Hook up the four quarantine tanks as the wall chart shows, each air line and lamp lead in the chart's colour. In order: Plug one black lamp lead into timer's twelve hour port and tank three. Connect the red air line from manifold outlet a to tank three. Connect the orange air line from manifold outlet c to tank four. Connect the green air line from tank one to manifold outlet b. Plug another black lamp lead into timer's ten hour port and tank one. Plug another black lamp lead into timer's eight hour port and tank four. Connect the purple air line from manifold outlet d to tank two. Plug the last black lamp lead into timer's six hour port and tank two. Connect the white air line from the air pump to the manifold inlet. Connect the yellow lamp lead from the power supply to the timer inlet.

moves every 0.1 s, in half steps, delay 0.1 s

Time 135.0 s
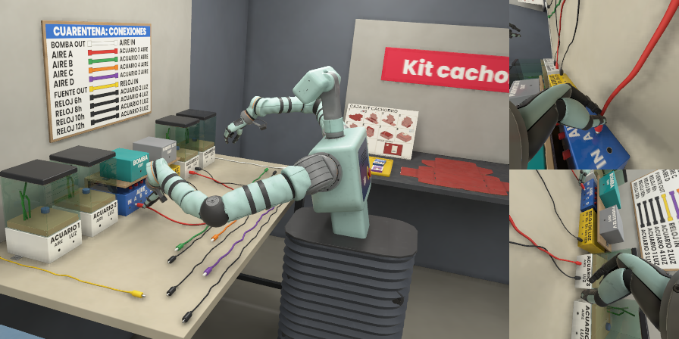C517 R484625745482591538410500457009t513524604i513554605m506536562e582582764 L415660637438578511462483409000t515468605i516453606m505462553e482630561

L491496504
L491496504
L491498504
L488498505
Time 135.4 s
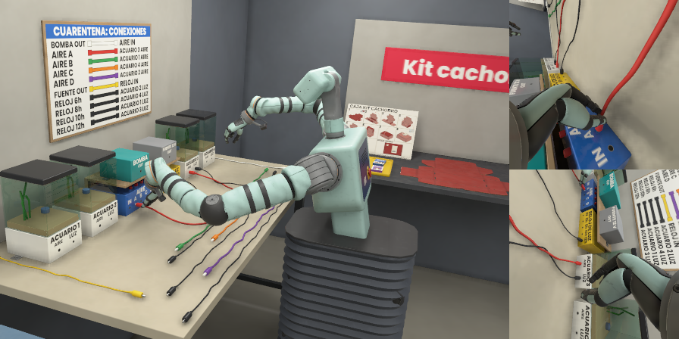C517 R484625745481591538410500457009t513524604i513554605m506536562e582583764 L414660637439578511462483409000t515468605i517453606m505462553e482630563

L486498505
L485500502
L485500502
L487500503
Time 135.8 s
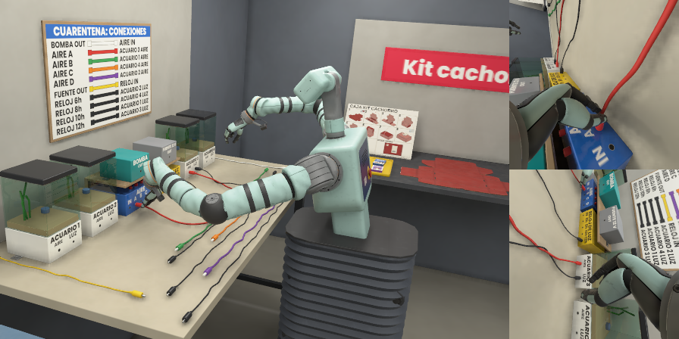C517 R484625745482591538410500457009t513524604i513554605m506536562e582583764 L412660638439578511462483409000t518467605i517452607m505462553e481629565

L491500502
L491500502
hold
hold
R499500502 L496500499t496485494i499517493m500500501
